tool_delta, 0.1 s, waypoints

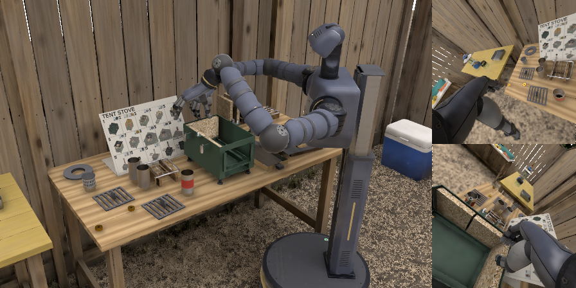R -60 873 1982, -3 100 -4, -78 -5 -62, 30, tips 15 24 124, 21 69 125, 4 69 125, -12 70 121, -28 72 109. L -79 662 1502, 0 100 0, 100 0 -7, 96, tips 15 12 123, 21 -106 124, 4 -106 125, -13 -107 122, -28 -104 102. Base. Camera 1836, 0 46 89, 100 -1 0

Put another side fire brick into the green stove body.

R453434499499501499499t500500500i500500500m500500500r500500500l500500500 L500500500 B500500499
